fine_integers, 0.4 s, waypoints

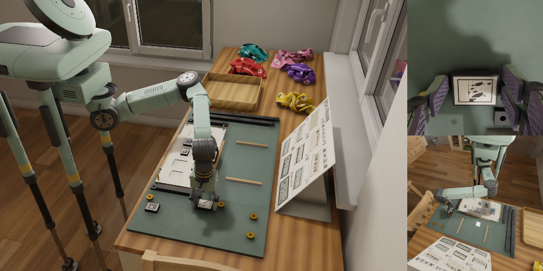R 693 -210 36, 0 0 -100, -100 -1 0, 61. Base. Camera 909 -988 922, -22 78 -59, 97 26 -2
69327,-21026,3586,-22268,22136,21,6132,0,0,0

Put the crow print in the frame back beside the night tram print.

69335,-21026,3601,-22277,22129,6,4637,-1,2,0
